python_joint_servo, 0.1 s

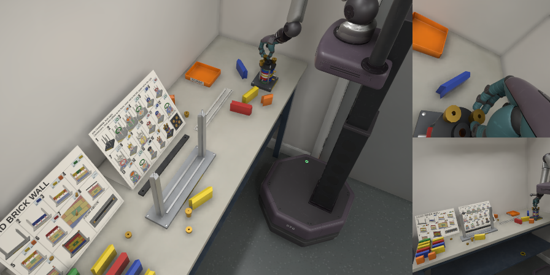R joints 36 70 14 121 7 -47 -21, 429 -121 152, 0 0 -100, 93 -36 0, 17, tips 15 32 124, 24 62 125, 7 65 125, -10 40 64, -21 39 58. Torso joints 979. Base. Camera -59 1315 1258, 33 -56 -76, -86 -51 0
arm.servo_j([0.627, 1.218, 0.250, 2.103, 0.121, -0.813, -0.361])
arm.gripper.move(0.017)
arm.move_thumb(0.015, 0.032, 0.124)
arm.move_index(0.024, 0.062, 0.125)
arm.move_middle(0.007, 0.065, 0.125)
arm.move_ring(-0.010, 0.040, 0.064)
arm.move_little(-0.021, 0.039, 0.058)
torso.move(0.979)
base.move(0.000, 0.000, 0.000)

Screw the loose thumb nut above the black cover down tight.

arm.servo_j([0.590, 1.221, 0.265, 2.104, 0.263, -0.851, -0.334])
arm.gripper.move(0.001)
arm.move_thumb(0.016, 0.045, 0.119)
arm.move_index(0.023, 0.054, 0.123)
arm.move_middle(0.006, 0.060, 0.122)
arm.move_ring(-0.010, 0.040, 0.061)
arm.move_little(-0.020, 0.039, 0.055)
